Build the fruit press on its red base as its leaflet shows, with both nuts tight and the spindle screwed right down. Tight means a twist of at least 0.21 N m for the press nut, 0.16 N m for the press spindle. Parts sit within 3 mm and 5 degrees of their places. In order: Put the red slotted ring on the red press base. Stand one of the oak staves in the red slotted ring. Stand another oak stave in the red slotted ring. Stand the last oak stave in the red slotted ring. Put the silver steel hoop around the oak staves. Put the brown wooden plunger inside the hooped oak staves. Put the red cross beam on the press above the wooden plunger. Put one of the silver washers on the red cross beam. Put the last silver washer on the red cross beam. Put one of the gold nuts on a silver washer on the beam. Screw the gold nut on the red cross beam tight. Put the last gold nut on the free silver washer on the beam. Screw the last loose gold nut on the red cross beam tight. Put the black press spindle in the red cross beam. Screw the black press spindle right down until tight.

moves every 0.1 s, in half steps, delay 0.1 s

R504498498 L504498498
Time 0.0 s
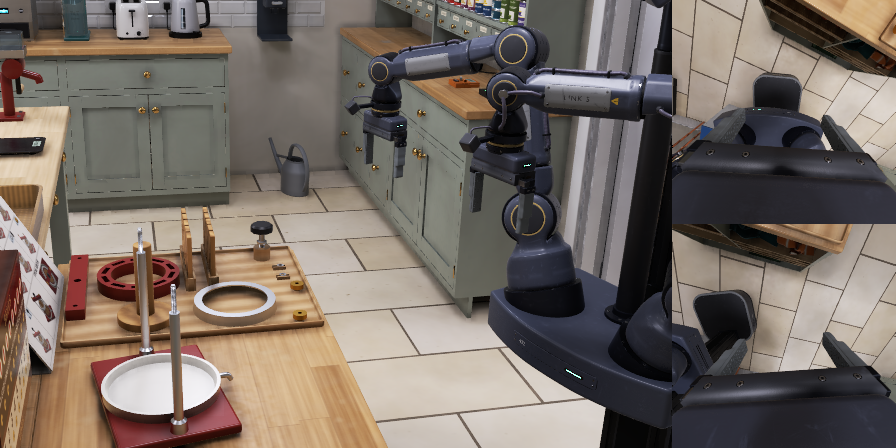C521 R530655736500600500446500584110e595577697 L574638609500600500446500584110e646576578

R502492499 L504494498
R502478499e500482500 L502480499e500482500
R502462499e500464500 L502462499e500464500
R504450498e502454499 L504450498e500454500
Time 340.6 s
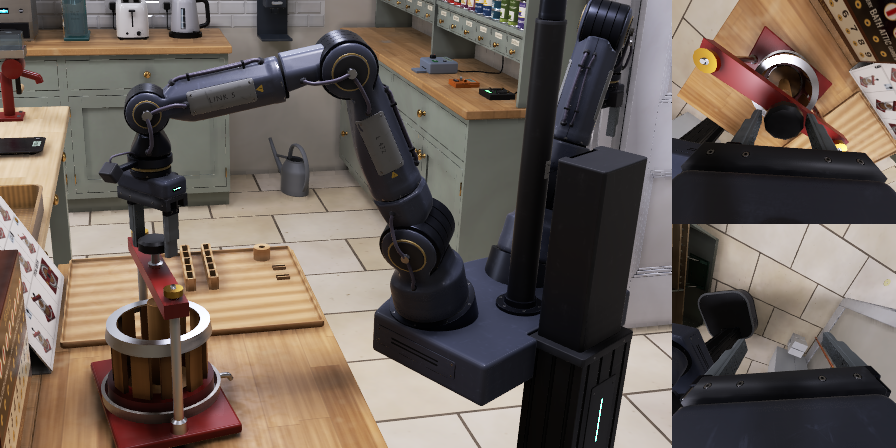C521 R658640759500600500573500569110e633563688 L430643577501600500412500548063e505568591

L502498499498384501500
L501498497500384500500
L501500497500382500500
L502500499500392500500
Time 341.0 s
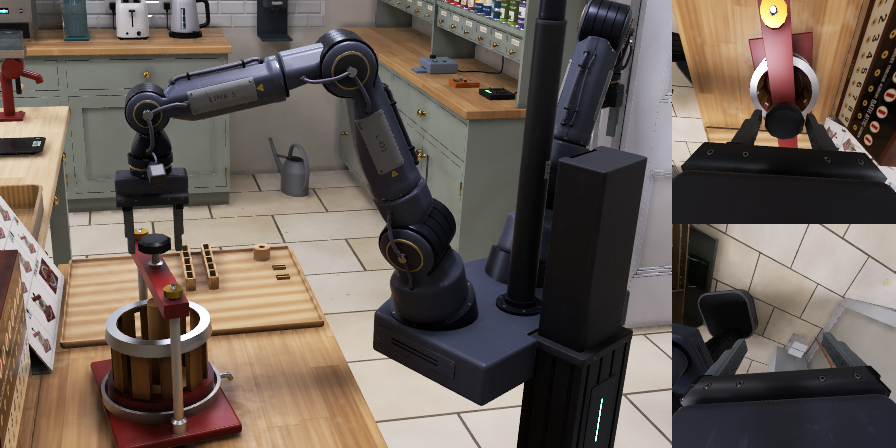C521 R658640759500600500573500569110e633563688 L430642576501600500406501466063e505567593

L500500500500432500500
hold
L502498499
hold
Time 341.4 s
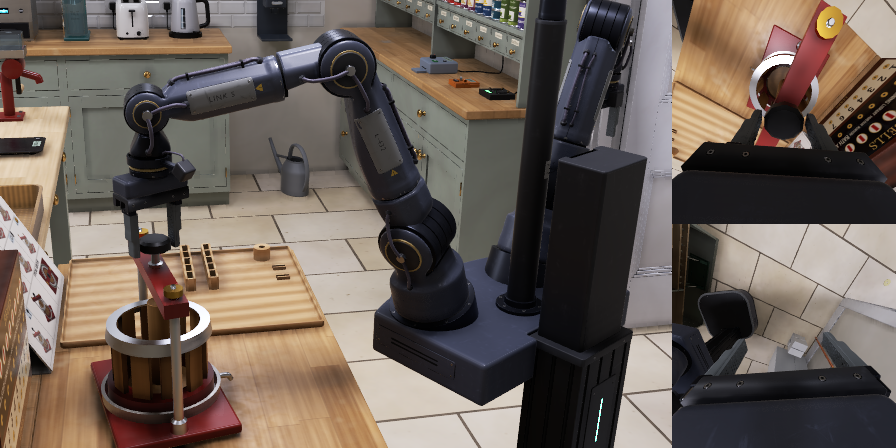C521 R658640759500600500573500569110e633563688 L430643577501600500427501432063e504567594

L502498499500500500460
L501500497500500500460
L501500497500500500460
hold
L502498499500500500460
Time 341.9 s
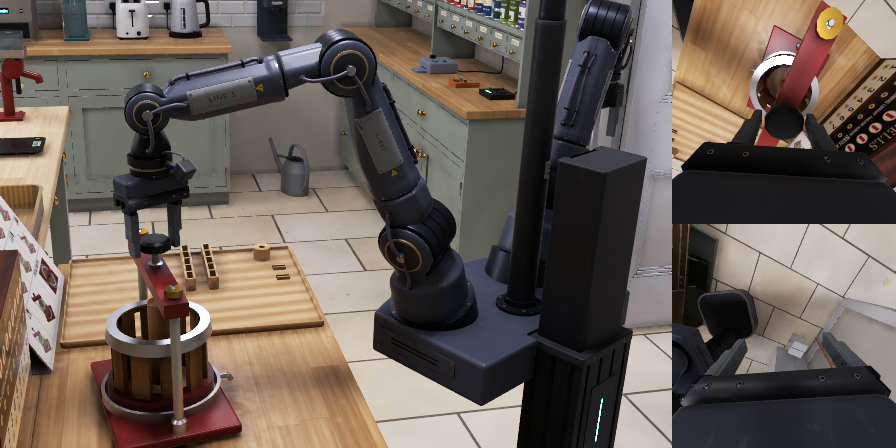C521 R658640759500600500573500569110e633563688 L430643576501600500427501432056e504567594

L502498499500500500490
L502498499500508500490
L502498499501550502490
L502498499501594502500
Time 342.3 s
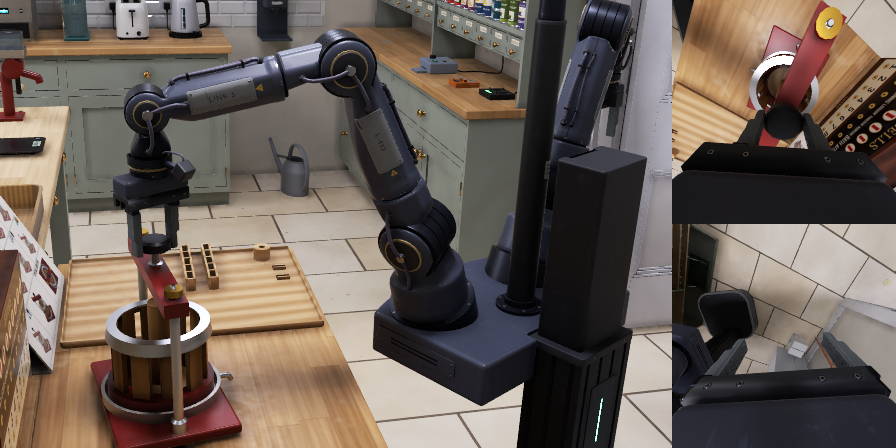C521 R658640759500600500573500569110e633563688 L430643576501600500426501433053e504567594

L502500499500618500500
L502500499500622500500
L503500501502624499500
L503500501502624499500
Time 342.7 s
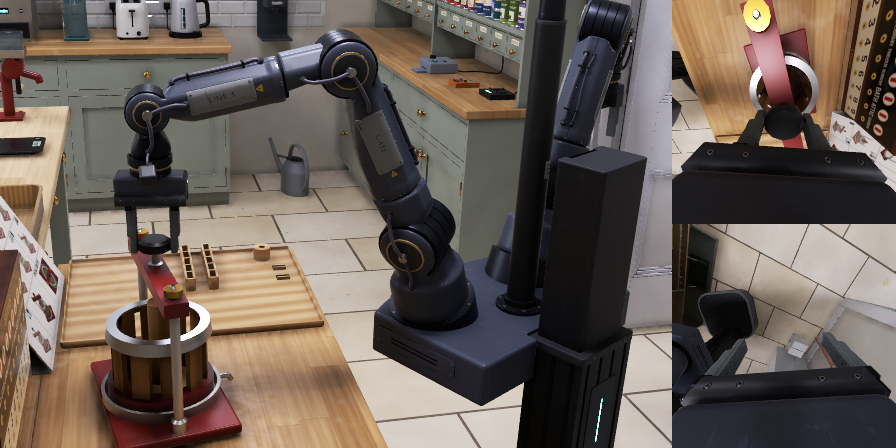C521 R658640759500600500573500569110e633563688 L430643576500600500400500503053e505567592

L503500501502624499500
L503500501502622499500
L503500501502622499500
L503500501502624499500
